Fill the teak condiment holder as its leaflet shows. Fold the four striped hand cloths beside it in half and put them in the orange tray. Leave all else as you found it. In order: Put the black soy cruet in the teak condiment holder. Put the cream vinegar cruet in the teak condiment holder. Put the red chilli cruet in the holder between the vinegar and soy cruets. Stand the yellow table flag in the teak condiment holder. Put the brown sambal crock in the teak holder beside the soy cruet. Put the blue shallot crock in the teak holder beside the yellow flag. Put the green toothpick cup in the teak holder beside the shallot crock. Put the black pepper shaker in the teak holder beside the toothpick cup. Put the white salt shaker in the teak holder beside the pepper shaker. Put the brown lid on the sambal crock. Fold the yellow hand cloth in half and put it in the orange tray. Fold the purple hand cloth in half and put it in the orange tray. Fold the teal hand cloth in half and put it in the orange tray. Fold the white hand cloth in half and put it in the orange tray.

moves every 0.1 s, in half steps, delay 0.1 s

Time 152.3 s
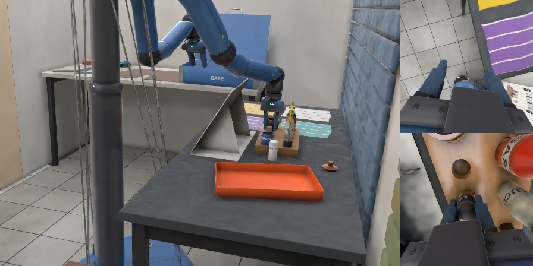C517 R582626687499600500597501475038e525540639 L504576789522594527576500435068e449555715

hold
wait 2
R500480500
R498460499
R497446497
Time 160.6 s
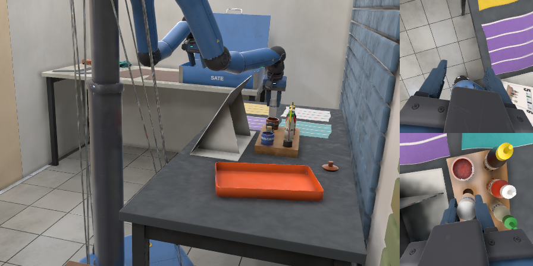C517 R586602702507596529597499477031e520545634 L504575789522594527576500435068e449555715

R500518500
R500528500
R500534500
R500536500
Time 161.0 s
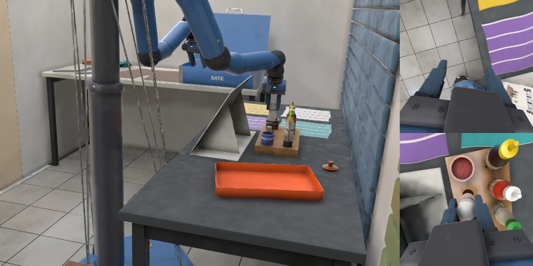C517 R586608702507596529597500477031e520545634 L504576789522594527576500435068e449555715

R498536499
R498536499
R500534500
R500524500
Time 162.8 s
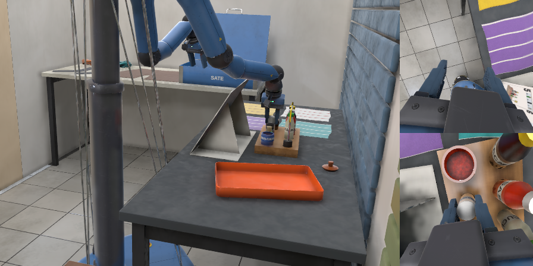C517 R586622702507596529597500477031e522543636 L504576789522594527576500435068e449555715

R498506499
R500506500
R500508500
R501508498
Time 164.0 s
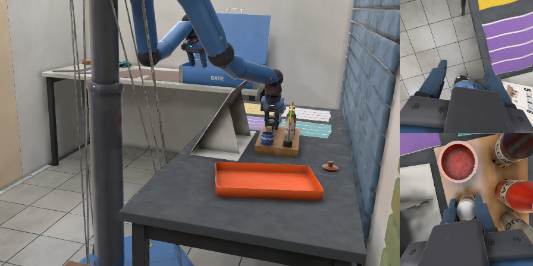C517 R586626702508595529597499477031e524542637 L503576789522594527576500435068e449555715

hold
hold
hold
R499500497500500500515
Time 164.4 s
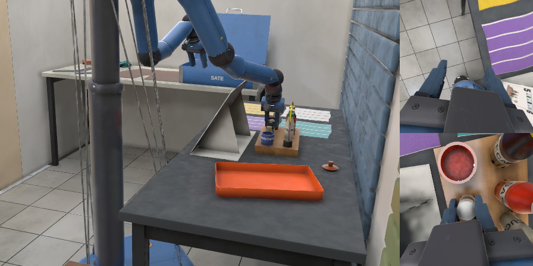C517 R586626702507596529597499477031e524542637 L504576789522594527576500435068e449555715

hold
hold
hold
hold
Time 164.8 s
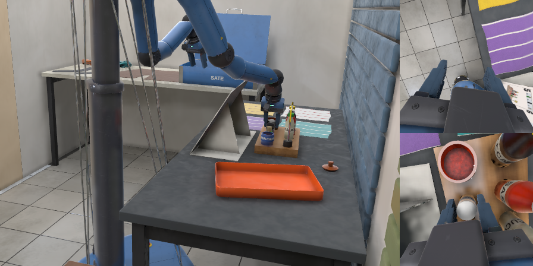C517 R586626702507596529597500477046e524542637 L504576789522594527576500435068e449555715

hold
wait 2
R497478497
R496452494
R495430487
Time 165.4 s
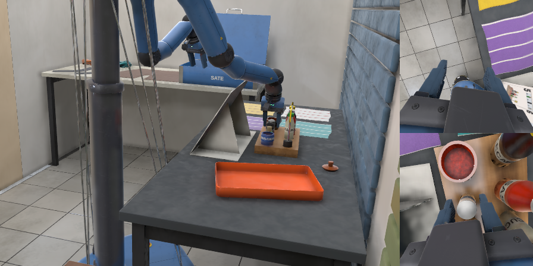C517 R586624701507596529597499477046e523543636 L504576789522594527576500435068e449555715

R493418482499502502500
R491418470499506502500
R494422458500508500500
R493426447500510500500
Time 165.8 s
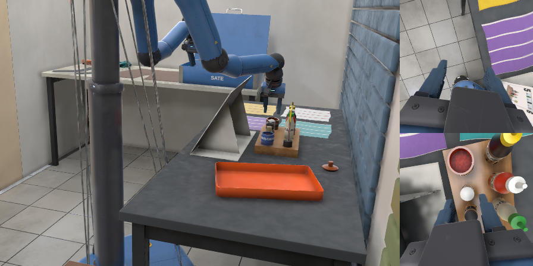C517 R585607697508596528597500475046e517547631 L504576789522594527576500435068e449555715

R494432440499512502500
R499442434499516502500
R504454427499518502500
R511468420499524502500
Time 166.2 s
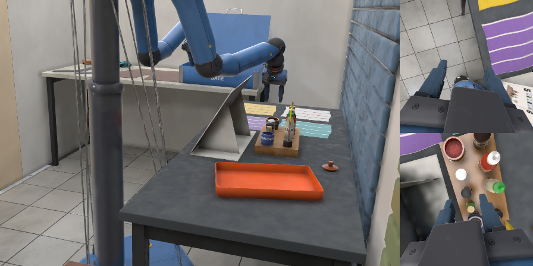C517 R584592684510596528594500465046e512550624 L504576789522594527576500435068e449555715

R518480414499528502500
R522488411497530501500
R524490410497530501500
R523492408497530501500
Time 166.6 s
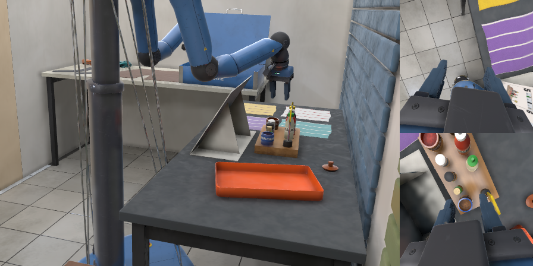C517 R587587665515596524585500447046e509552618 L504576789522594527576500435068e449555715

R523492408498532499500
R527496414500530500500
R532502418499530502500
R541512426497530503500
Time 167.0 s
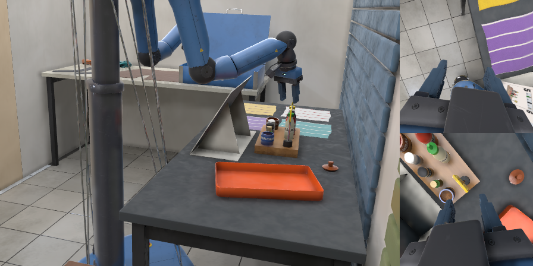C517 R593585645520596520570501429046e508553613 L504576789522594527576500435068e449555715

R552524436496528505500
R561534446496526505500
R565542452496526505500
R567544453496526505500
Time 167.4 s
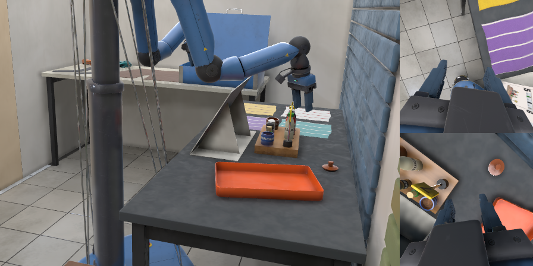C517 R604590631520597514553501415046e515551611 L504575789522594527576500435068e449555715

R567542453496526505500
R567542453496526505500
R565540457497526503500
R549530467498520504500
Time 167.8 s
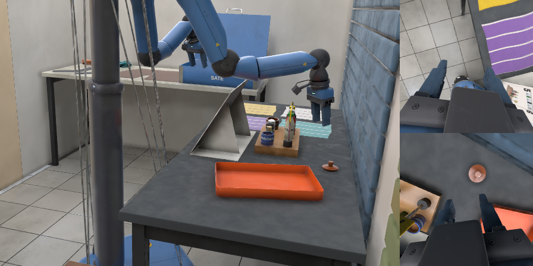C517 R619600620517598507535501406046e529545610 L504576789522594527576500435068e449555715

R530518481499512502500
R513506490
R503500497
hold
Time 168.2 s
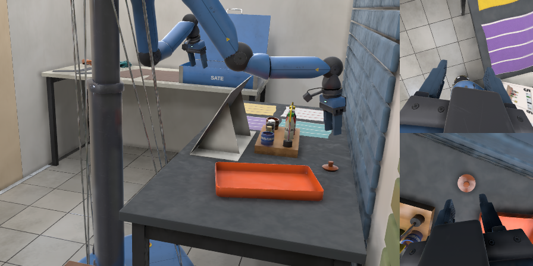C517 R626605615516599505525500403046e537540608 L504576789522594527576500435068e449555715

hold
R499500502 L500500500
R499510502e499510502 L500508500e500508500
R500524500e500524500 L500524500e500524500
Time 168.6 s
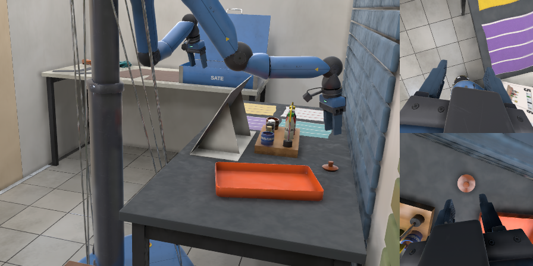C517 R626605615517599505525500403046e537540609 L504576789522594527576500435068e449555715

R500538500e500536500 L500538500e500538500
R500546500e502540501 L500548500e499542497
R500548500e502540501 L500550500e497542497
R500544500e500540500 L500544500e499540497
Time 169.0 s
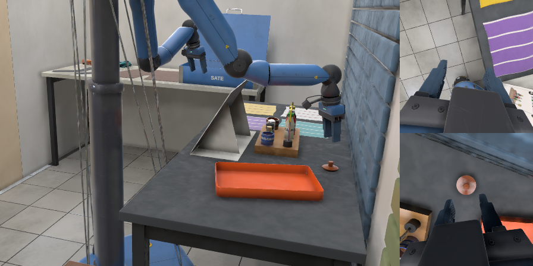C517 R626613615516599505525500403046e537547609 L504584789522594527576500435068e449562715

R500538500e500540500 L500538500e500540500
R498538499e500540500 L500536500e500540500
R500536500e500540500 L500534500e500540500
R500528500e500540500 L500526500e503540503
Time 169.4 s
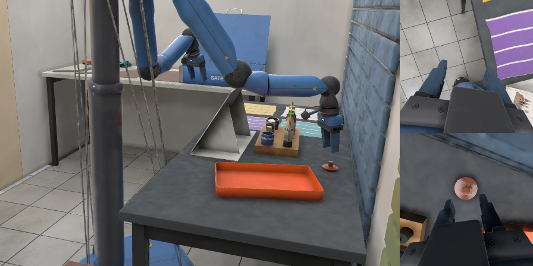C517 R626623615517599505525500403046e537556609 L504593789522594527576500435068e449571714

Re500526500 L500512500e503524503
hold
hold
hold
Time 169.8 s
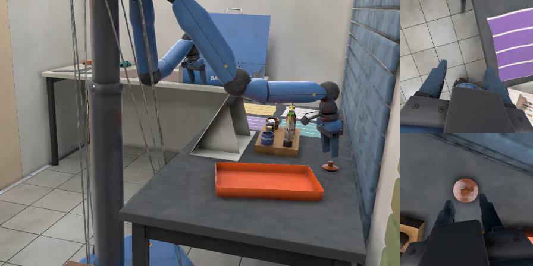C517 R627626615517599505525500403046e537562609 L504597790522594527576500435068e449577715

hold
R502508501500500500497
R505516504500500500494
R508522506
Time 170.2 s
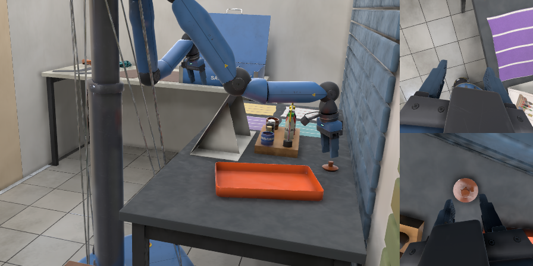C517 R626627615517599505525500403046e537562609 L504597789522594527576500435068e449577715

R511528505
R509532504
R505530502498500499494
R504522502
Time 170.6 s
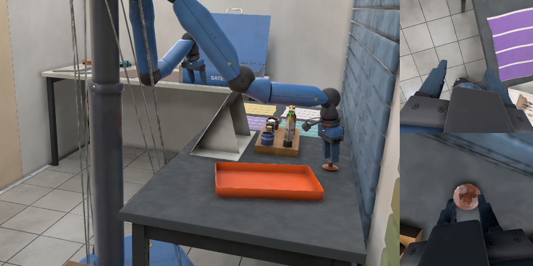C517 R629633616516599505525500403040e541559609 L504597789522594527576500435068e449577715

R504512502
R500506500
hold
hold
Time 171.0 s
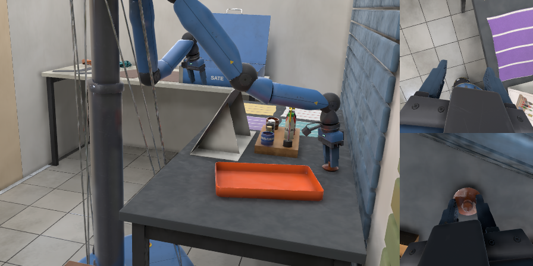C517 R629637616517599504525499403034e542558610 L504597789522594527576500435068e449577715

R500500500500500500494
R500500500
hold
hold
R500500500500500500494
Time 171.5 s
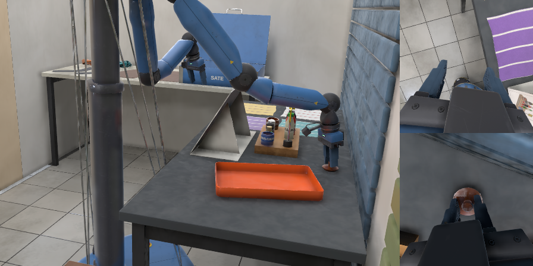C517 R629637616517599504525499403028e542558610 L504597789522594527576500435068e449577715

hold
R500498500500500500494
hold
R500500500500500500494
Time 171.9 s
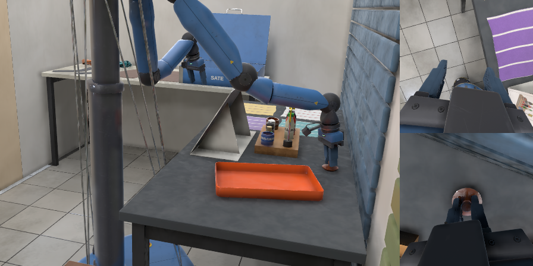C517 R629637616517599504525499403019e542558610 L504597789522594527576500435068e449577715

hold
R500498500500500500494
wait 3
R498494499 L498494499
R498482499e498484499 L498482499e500482500
R500466500e500464500 L500466500e500464500
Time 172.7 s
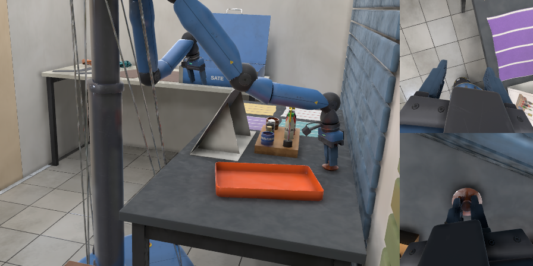C517 R629636616517599504525499403018e542558610 L504596789522594526576500435068e449577715

R500454500e500458500 L500456500e500456500
R498454499e498462499 L498454499e502458501
R498462499e498462499 L500460500e500460500
R500476500e503466499 L500476500e497468497
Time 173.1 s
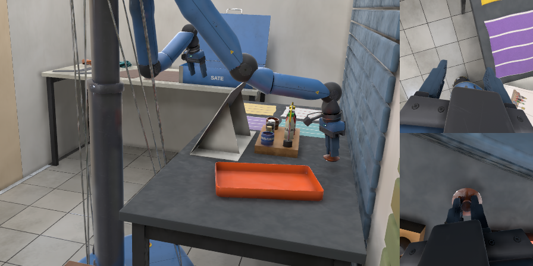C517 R629626616517599504525499403018e542550610 L504586789522594527576500435068e450568715

Re503482499 L500492500e497484497
hold
hold
hold
